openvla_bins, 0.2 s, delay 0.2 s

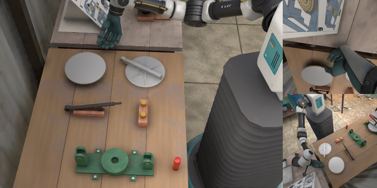R -173 -219 1484, -51 85 -11, 21 25 95, 21, tips 15 28 125, 21 65 126, 4 65 125, -12 66 122, -28 68 109. Base. Camera 1148, 1 -58 -82

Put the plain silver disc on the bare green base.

122 140 123 128 126 127 56 128 128 128 128 128 128 128 128 128 128 128 128 128 128 128 128 128 128
